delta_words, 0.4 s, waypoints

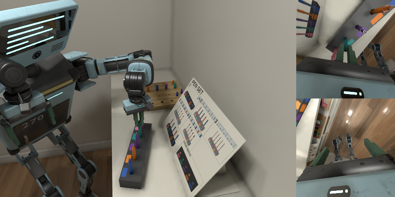R -386 424 487, 0 100 0, -62 0 -79, 110. L -62 559 671, 0 100 0, -92 0 -39, 12. Base. Camera 1489, -2 54 84, 100 4 0

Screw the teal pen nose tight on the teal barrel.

R left 1 up 1 tipaway 0 L right 0 ccw 19 open 15 B500500500
